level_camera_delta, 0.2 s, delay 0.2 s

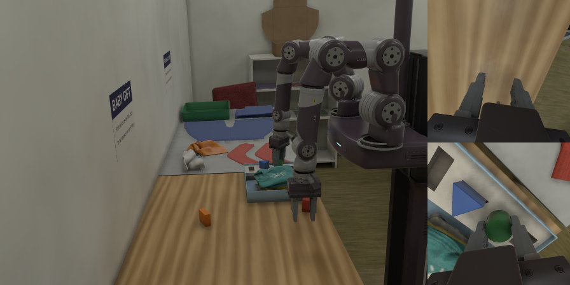R 254 666 1835, -6 100 5, 63 0 78, 39. L 246 625 1219, -1 100 -1, 100 0 -2, 43. Base. Camera 734, -2 29 96, 100 5 0

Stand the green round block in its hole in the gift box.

R499501500500500500515 L500500500 B500500500
